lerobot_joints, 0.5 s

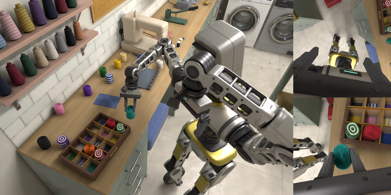R joints 89 111 -95 135 -78 60 -33, 293 -320 138, 29 41 -87, 80 -60 -1, 35. L joints 157 26 -102 93 -29 106 -111, 267 83 482, 0 0 -100, 0 -100 0, 110. Torso joints 469. Base. Camera 582 379 993, -34 -61 -71, -88 48 1
{"right_j1.pos": 88.8, "right_j2.pos": 110.5, "right_j3.pos": -95.0, "right_j4.pos": 135.5, "right_j5.pos": -77.6, "right_j6.pos": 59.8, "right_j7.pos": -33.0, "right_grip.pos": 32, "left_j1.pos": 157.4, "left_j2.pos": 25.8, "left_j3.pos": -102.4, "left_j4.pos": 92.7, "left_j5.pos": -28.7, "left_j6.pos": 105.6, "left_j7.pos": -110.9, "left_grip.pos": 100, "t1.pos": 469.2, "forward.pos": 0.0, "left.pos": 0.0, "turn_left.pos": 0.0}

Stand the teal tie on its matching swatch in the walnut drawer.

{"right_j1.pos": 90.1, "right_j2.pos": 84.9, "right_j3.pos": -84.7, "right_j4.pos": 127.9, "right_j5.pos": -90.8, "right_j6.pos": 66.1, "right_j7.pos": 8.7, "right_grip.pos": 32, "left_j1.pos": 157.4, "left_j2.pos": 25.8, "left_j3.pos": -102.4, "left_j4.pos": 92.8, "left_j5.pos": -28.7, "left_j6.pos": 105.6, "left_j7.pos": -110.9, "left_grip.pos": 100, "t1.pos": 469.2, "forward.pos": 0.1, "left.pos": 0.1, "turn_left.pos": 0.0}
